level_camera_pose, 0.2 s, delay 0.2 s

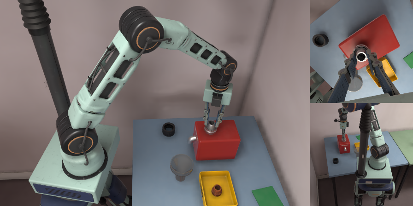R 227 851 773, 0 100 0, 97 0 -25, 28. Base. Camera 1049, 0 70 72, 100 0 0
R557713443500600500597500475028 B500500500

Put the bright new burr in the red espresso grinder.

R557713443500600500597500475076
